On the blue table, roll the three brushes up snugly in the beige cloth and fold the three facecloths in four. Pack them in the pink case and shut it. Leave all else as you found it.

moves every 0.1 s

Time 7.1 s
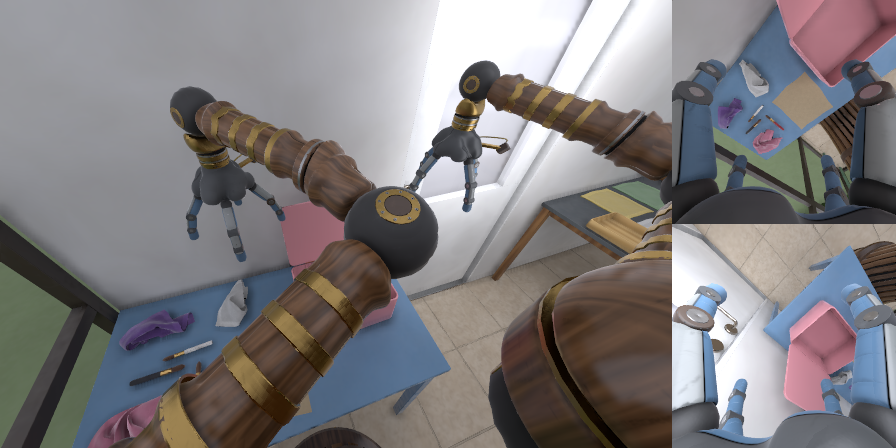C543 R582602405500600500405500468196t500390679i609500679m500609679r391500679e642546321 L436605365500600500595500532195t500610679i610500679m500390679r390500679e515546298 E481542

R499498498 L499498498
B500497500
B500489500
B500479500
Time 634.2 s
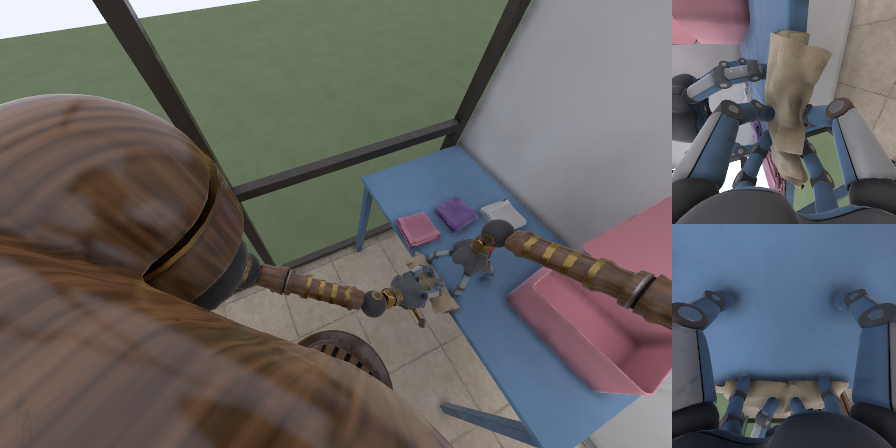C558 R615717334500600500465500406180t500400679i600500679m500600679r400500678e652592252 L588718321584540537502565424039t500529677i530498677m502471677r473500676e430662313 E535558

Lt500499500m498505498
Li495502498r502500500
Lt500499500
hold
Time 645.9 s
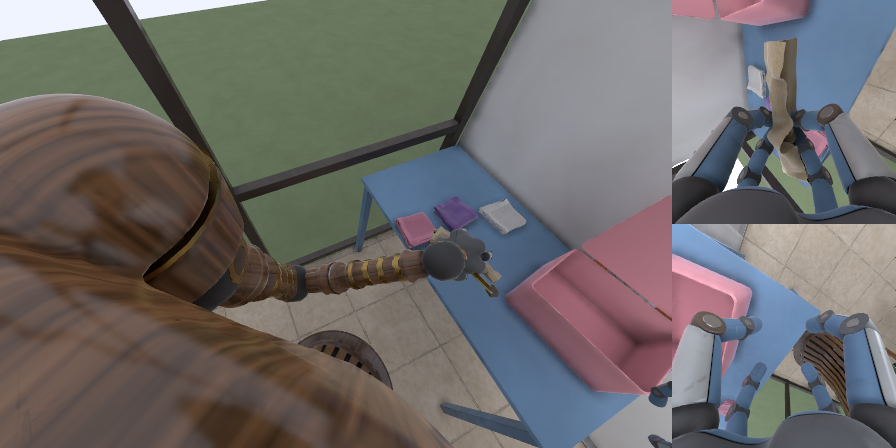C558 R669651223500600500401500483090t500445679i554500679m500554679r446500679e636538133 L597661326560570539497551414015t500518676i517498676m502484676r482504676e467667305 E535558

hold
Lt500494497
hold
hold
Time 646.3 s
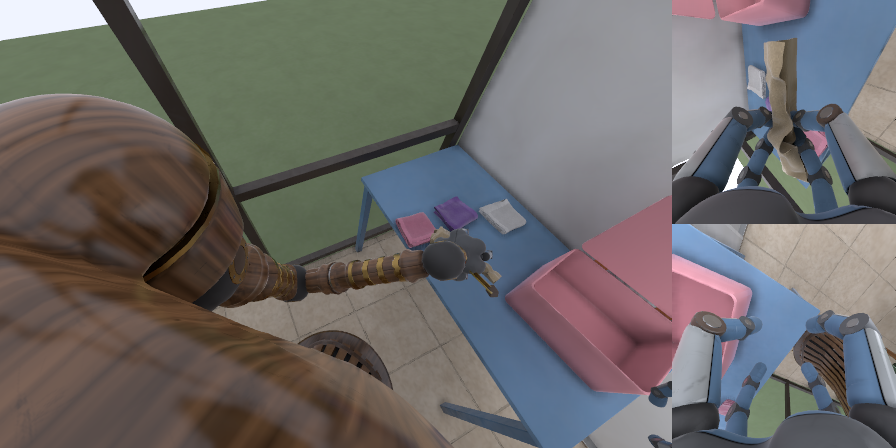C558 R669651223500600500401500483090t500445679i554500679m500554679r446500679e636538133 L597661326560570539497551414014t500518676i517497676m502484676r482504676e467667305 E535558

Li491503495
Lm498509495
hold
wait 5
B501499499
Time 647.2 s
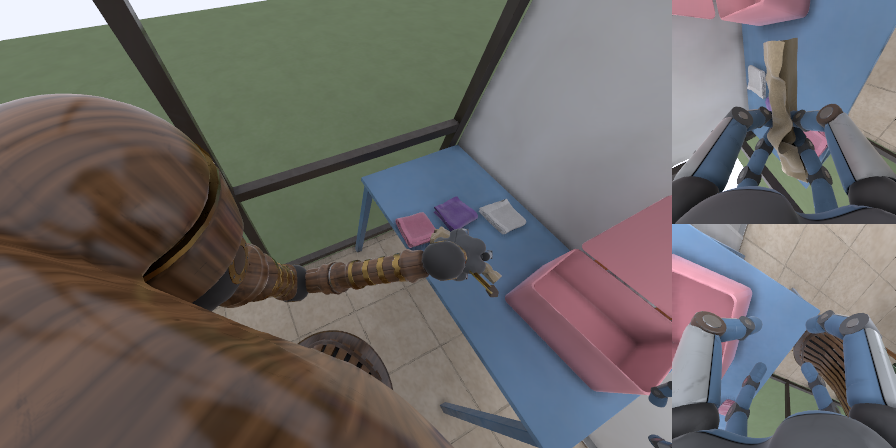C558 R669651223500600500401500483090t500445679i554500679m500554679r446500679e636538133 L597661326560570539497551414014t500518676i517497676m503484676r482504676e467667305 E535558

B503499499
B504498499
B505498498
B506497497
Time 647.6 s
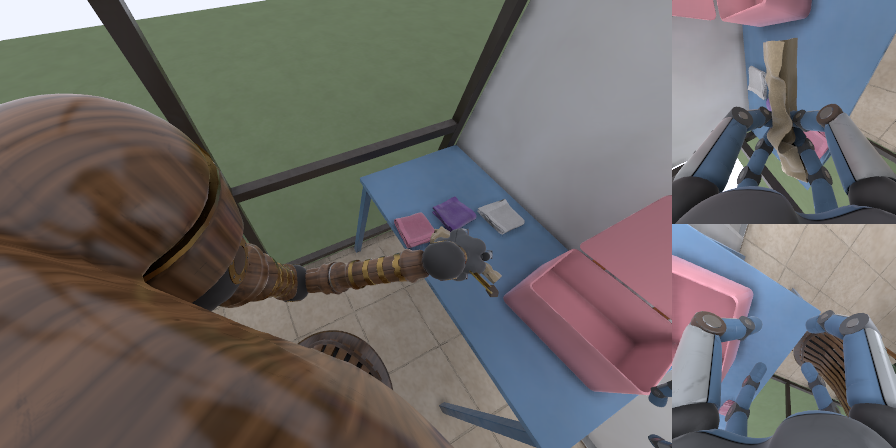C558 R670651223500600500401500483090t500445679i554500679m500554679r446500679e637538134 L597661326560570539497551414014t500518676i517497676m503484676r482504676e467667306 E535558

B506497497
B507496497
B508496497
B508495496
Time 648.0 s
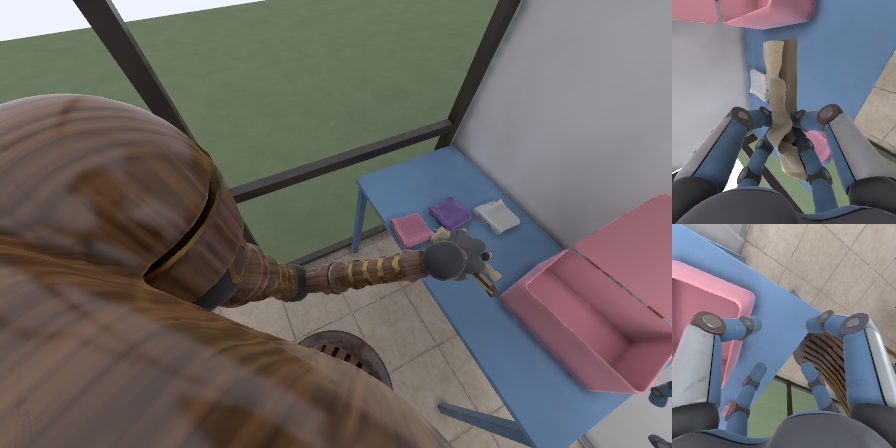C558 R670651223500600500401500483090t500445679i554500679m500554679r446500679e636538134 L597661326560570539497551414014t500518676i517497676m503484676r482504676e467667306 E535558

B508495496
B509495496
B510496496
B509495496
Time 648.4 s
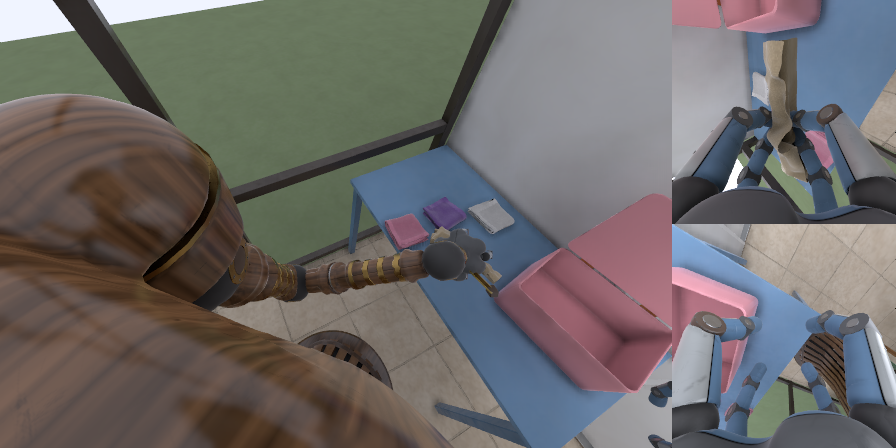C558 R669652223500600500401500483090t500445679i554500679m500554679r446500679e636538134 L597661326560570539497551414014t500518676i517498676m503484676r482504676e467667306 E535558

B509495496
B509495496
B509496496
B508496496
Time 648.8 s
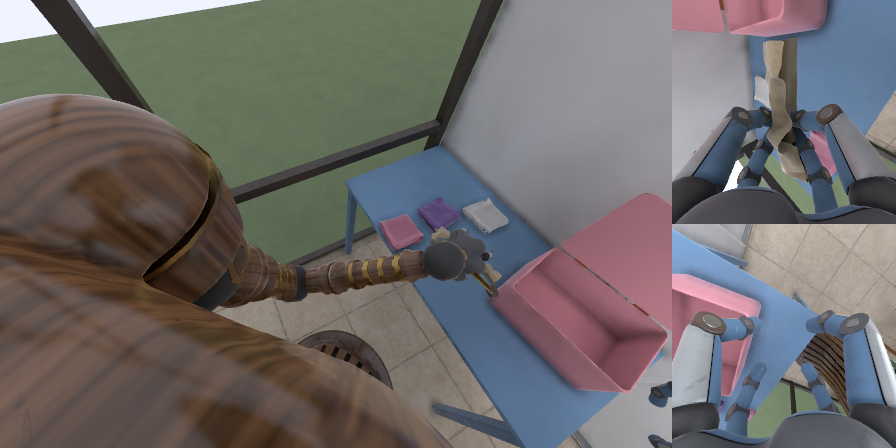C558 R669651223500600500401500483090t500445679i554500679m500554679r446500679e636538133 L597661326560570539497551414014t500518676i517498676m503484676r482504676e467667305 E535558

B507496496
B506496497
B506497498
B505498498
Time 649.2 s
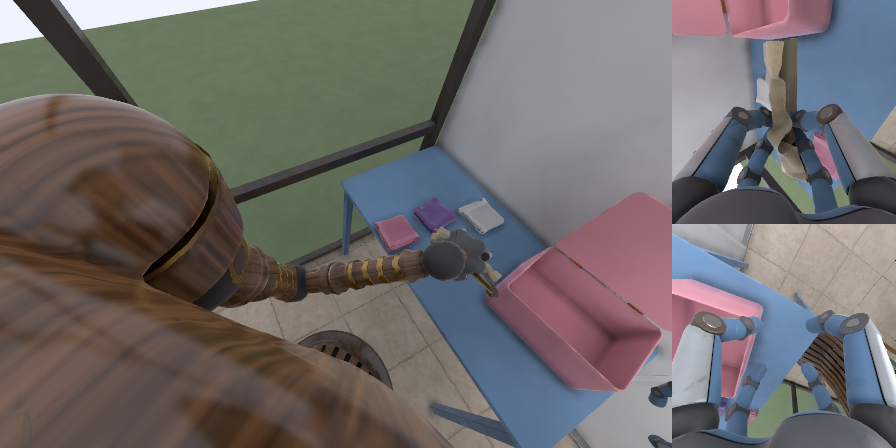C558 R669651223500600500401500483090t500445679i554500679m500554679r446500679e636538133 L597661326560570539497551414014t500518676i517498676m503484676r482504676e467667306 E535558

B504498498
B503498499
hold
B501500499
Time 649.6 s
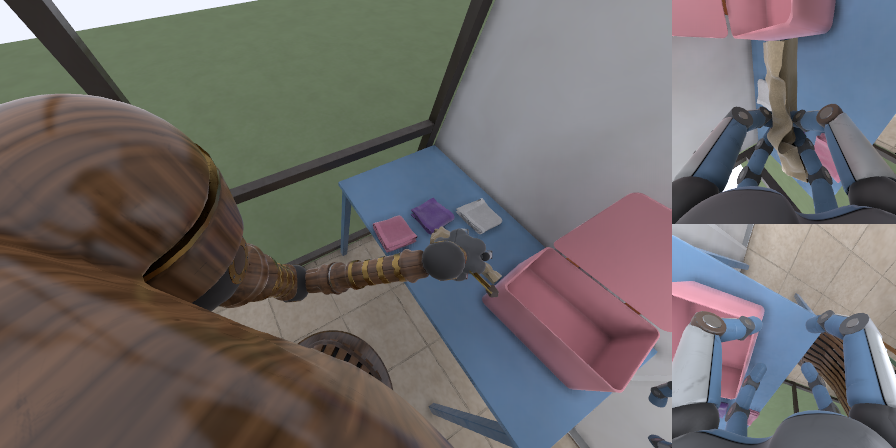C558 R669651223500600500401500483090t500445679i554500679m500554679r446500679e636538133 L597661326560570539497551414014t500518676i517498676m503484676r482504676e466667305 E535558

hold
B501499499
B502498499
B504498498
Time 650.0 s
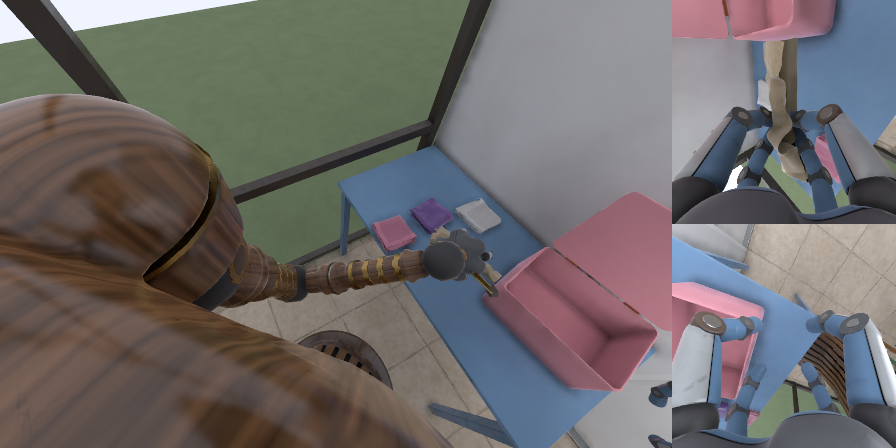C558 R670651223500600500401500483090t500445679i554500679m500554679r446500679e637538133 L597661326560570539497551414014t500518676i517498676m503484676r482504676e467667305 E535558

B505498498
B506497498
B507496497
B508496496
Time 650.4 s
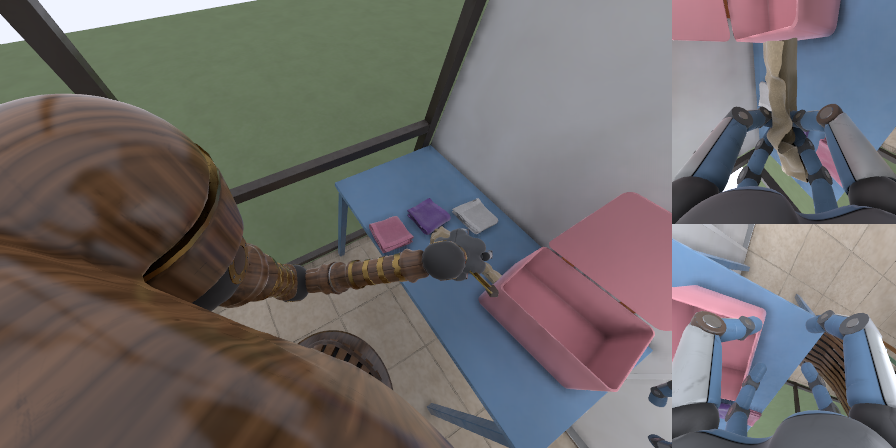C558 R670651223500600500401500483090t500445679i554500679m500554679r446500679e637538133 L597661326560570539497551414014t500518676i517498676m503484676r482504676e467667305 E535558

B508496496
B508496497
B509495496
B509495496
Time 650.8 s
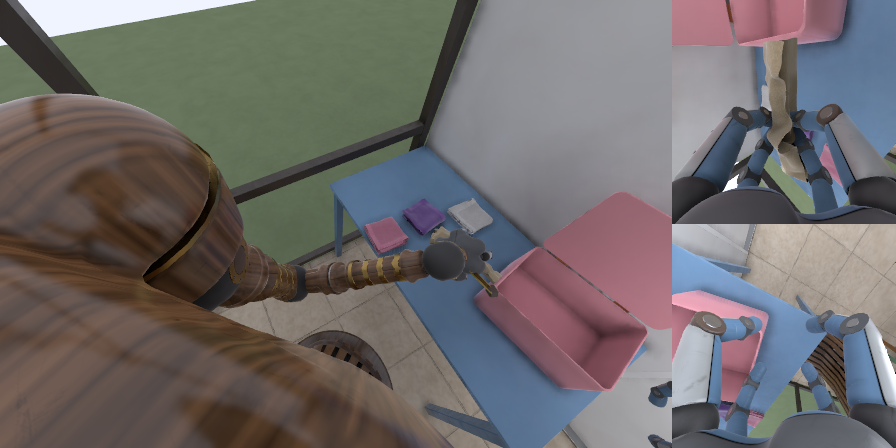C558 R669652223500600500401500483090t500445679i554500679m500554679r446500679e636538133 L596661326560570539497551414014t500518676i517497676m503484676r482504676e466667305 E535558

B509495496
B509495496
L497498500 B509496496
B508496496
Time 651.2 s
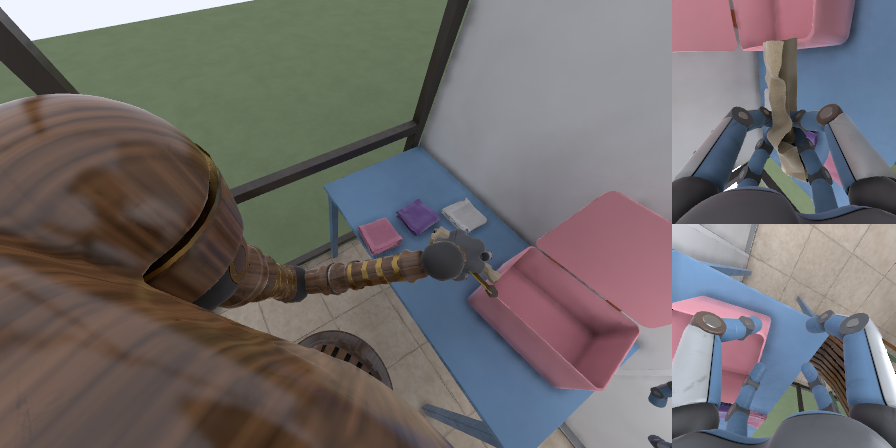C558 R669651223500600500401500483090t500445679i554500679m500554679r446500679e636538133 L596661326560570539497551414014t500518676i517498676m503484676r482504676e467667305 E535558

B508496496
B508496497
B507496497
B506497497
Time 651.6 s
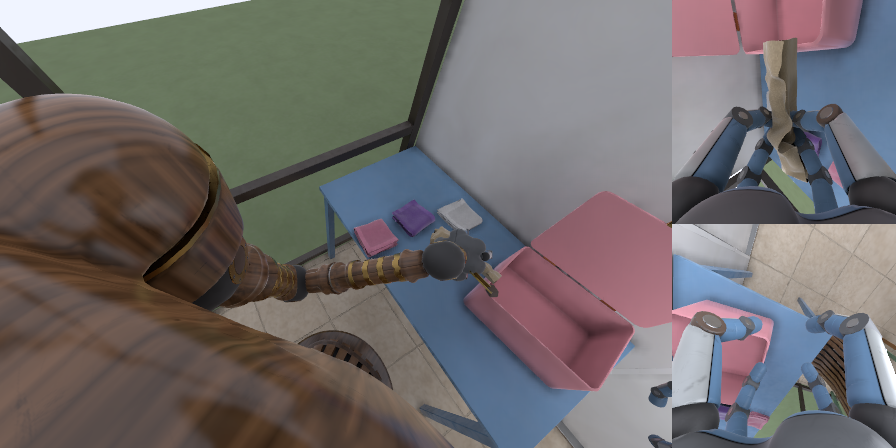C558 R669652223500600500401500483090t500445679i554500679m500554679r446500679e636538133 L597661326560570539497551414014t500518676i517498676m503484676r482504676e467667305 E535558

B505498498
B504498498
R498497500 B502498499
B501499499
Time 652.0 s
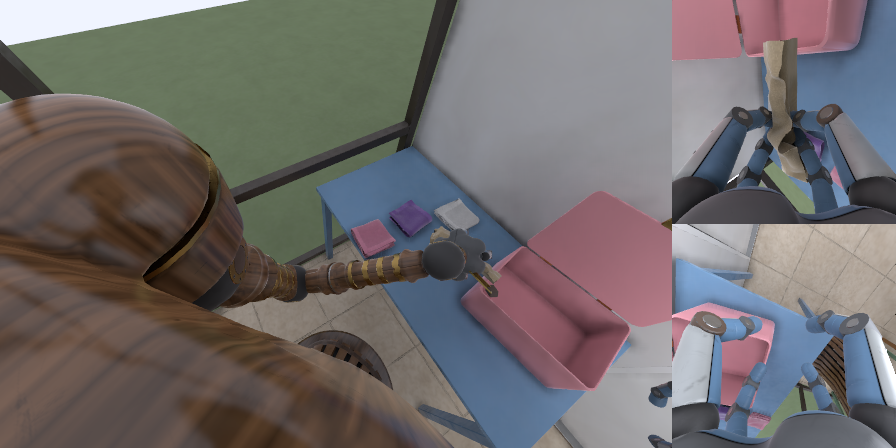C558 R669651223500600500401500483090t500445679i554500679m500554679r446500679e636538133 L597661326560570539497551414014t500518676i517498676m503484676r482504676e467667305 E535558

hold
B501500500
B502499500
B503498499
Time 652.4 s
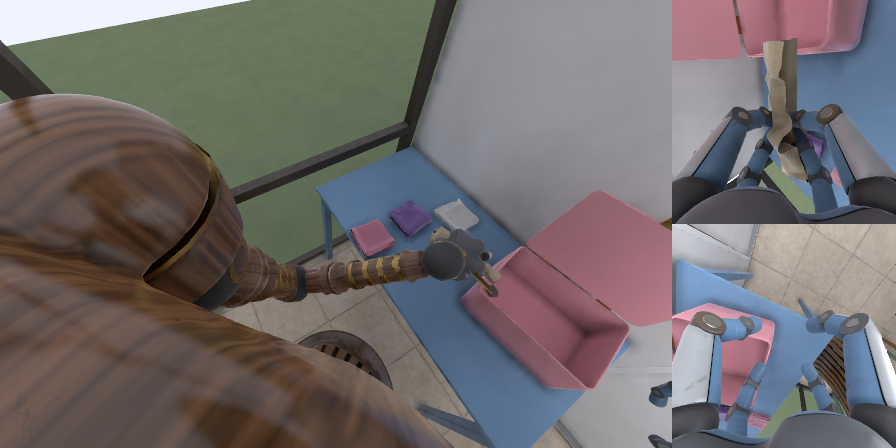C558 R670651223500600500401500483090t500445679i554500679m500554679r446500679e637538134 L597661326560570539497551414014t500518676i517498676m503484676r482504676e467667305 E535558

B504498498
B505498497
B506497497
B507496497
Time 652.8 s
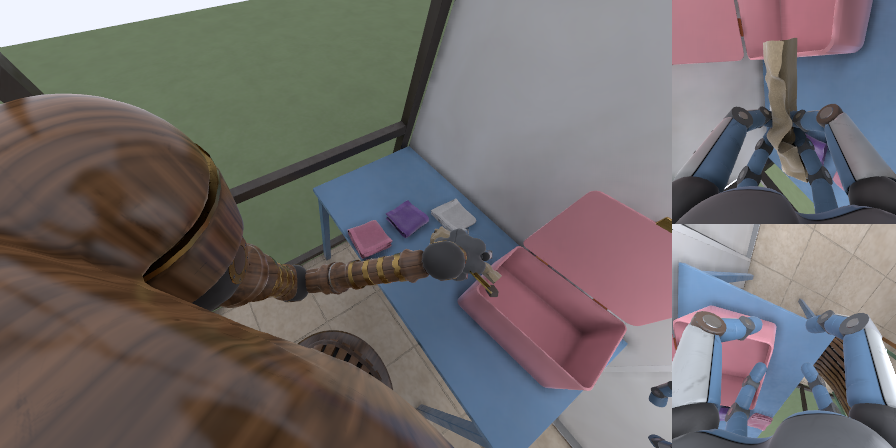C558 R670651223500600500401500483090t500445679i554500679m500554679r446500679e636538134 L597661326560570539497551414014t500518676i517498676m503484676r482504676e467667305 E535558

B508496497
B508496496
B508496496
B509495496
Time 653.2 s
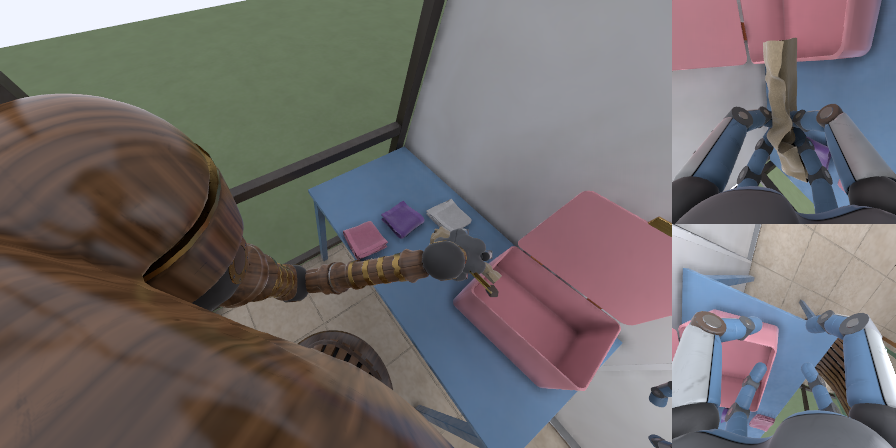C558 R669651223500600500401500483090t500445679i554500679m500554679r446500679e636538133 L597661326560570539497551414014t500518676i517498676m503484676r482504676e467667305 E535558

B509495496
B509495496
B509495496
B509495496
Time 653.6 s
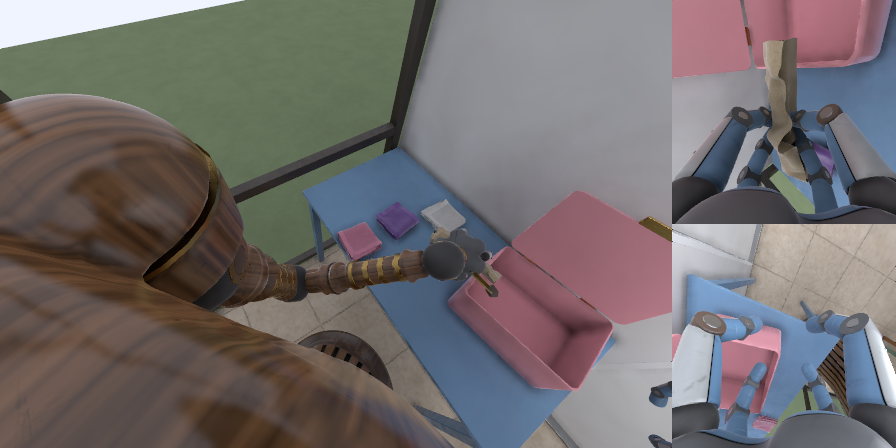C558 R670651223500600500401500483090t500445679i554500679m500554679r446500679e636538133 L597661326560570539497551414014t500518676i517498676m503484676r482504676e467667305 E535558

B509496496
B508496497
B507496497
B506497497
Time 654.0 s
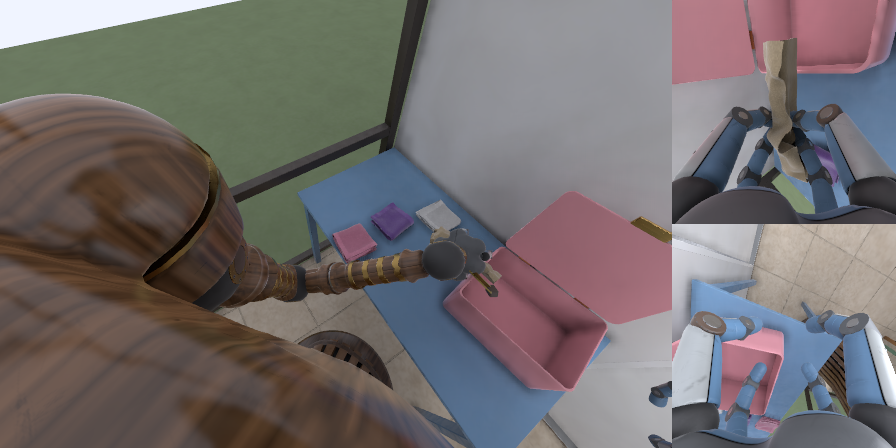C558 R669651223500600500401500483090t500445679i554500679m500554679r446500679e636538133 L597661326560570539497551414014t500518676i517498676m503484676r482504676e467667305 E535558

B506497497
B505497498
B504498498
B503499499
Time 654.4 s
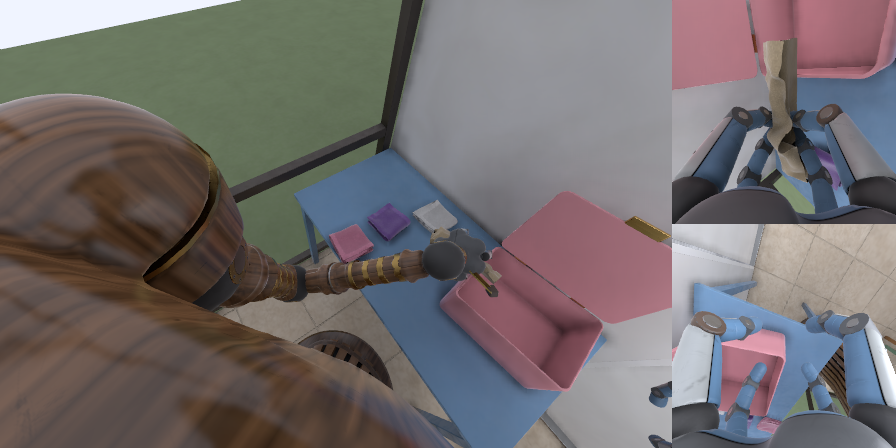C558 R669651223500600500401500483090t500445679i554500679m500554679r446500679e636538133 L597661326560570539497551414014t500518676i517498676m503484676r482504676e466667305 E535558

hold
hold
B501499499
B504498498
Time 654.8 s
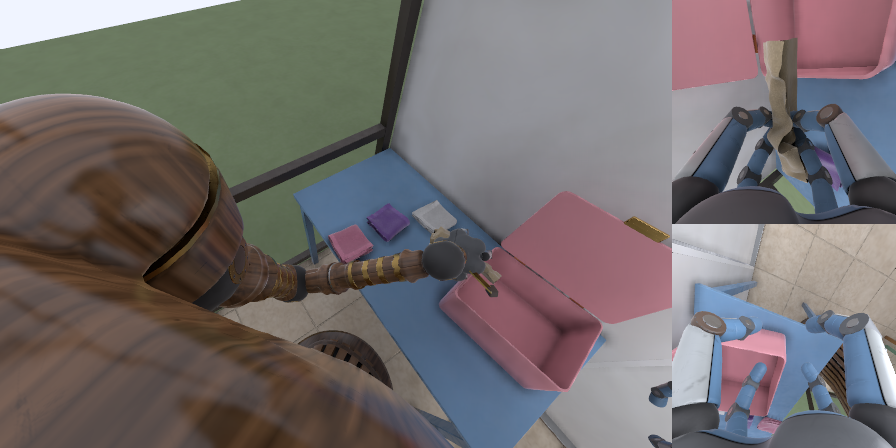C558 R669651223500600500401500483090t500445679i554500679m500554679r446500679e636538133 L597661326560570539497551414014t500518676i517498676m503484676r482504676e467667305 E535558

B506497497
B507496497
B508496496
B508496496
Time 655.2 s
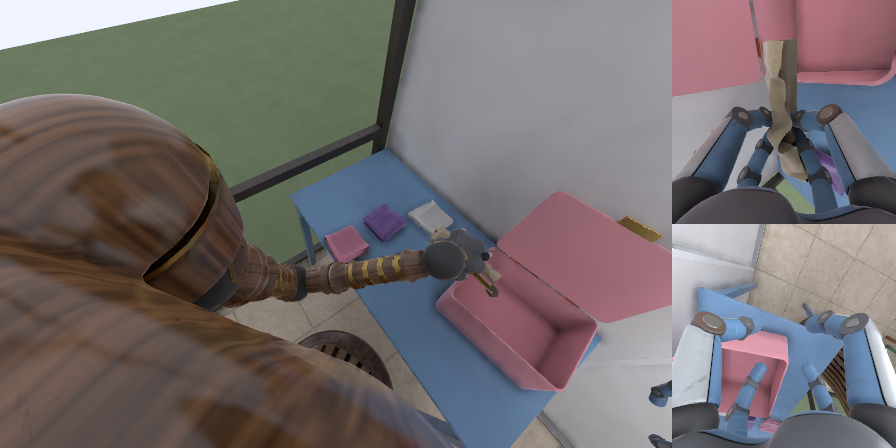C558 R670652223500600500401500483090t500445679i554500679m500554679r446500679e636538134 L597661326560570539497551414014t500518676i517498676m503484676r482504676e467667305 E535558

B507496497
B506497498
B504498498
hold
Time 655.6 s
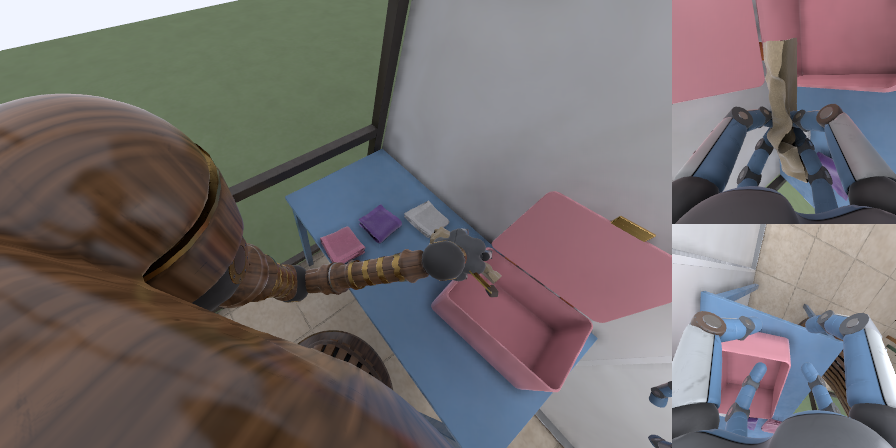C558 R669651223500600500401500483090t500445679i554500679m500554679r446500679e636538133 L597661326560570539497551414014t500518676i517498676m503484676r482504676e466667305 E535558

hold
hold
L507498495499500501500e511492522
L517499490499499502500e523484542
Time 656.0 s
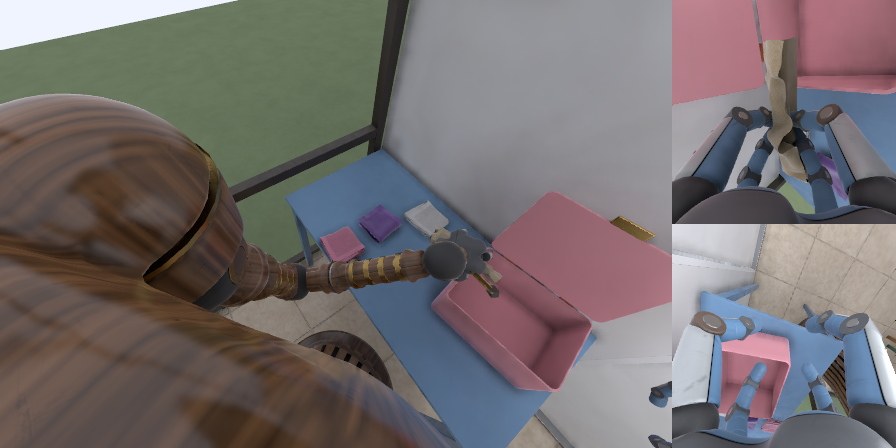C558 R670651223500600500401500483090t500445679i554500679m500554679r446500679e637538134 L598661325560570539497550414014t500518676i517498676m503484676r482504676e469666309 E535558

L523498488499499503500e531481541
L525498486498499503500e535482528
L526497484497499502500e536484517
L526496483497499502500e536485511
